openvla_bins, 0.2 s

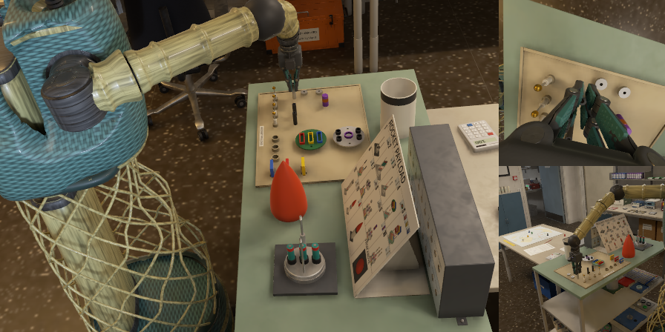R 158 -296 2212, 13 74 66, 99 -6 -13, 7. Base. Camera 1349, -13 -73 -67

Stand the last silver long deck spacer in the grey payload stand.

128 128 128 128 128 128 0 128 128 128
